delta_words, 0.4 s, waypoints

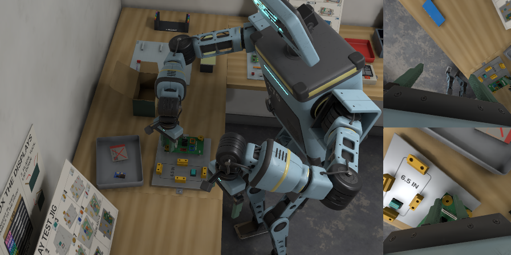R -26 1380 1264, 0 100 0, -74 0 67, 30. L 144 1124 831, 0 100 0, -53 0 85, 110. Base. Camera 1430, 3 71 70, 100 -5 0

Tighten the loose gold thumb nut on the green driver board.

R right 0 cw 11 close 30
